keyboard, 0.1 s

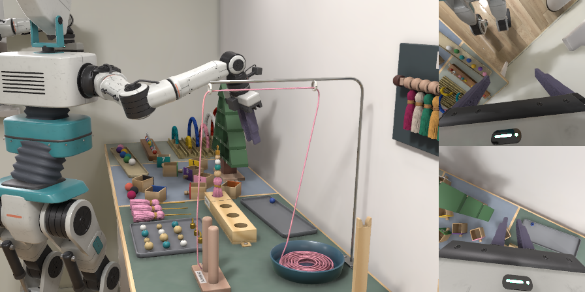R 106 362 1615, 26 93 27, 53 9 -84, 24. L -628 259 2208, 0 100 0, -94 0 35, 128. Base. Camera 548, 0 23 97, 100 0 0

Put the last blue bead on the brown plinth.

R> d10 f21 s14 e2 l1
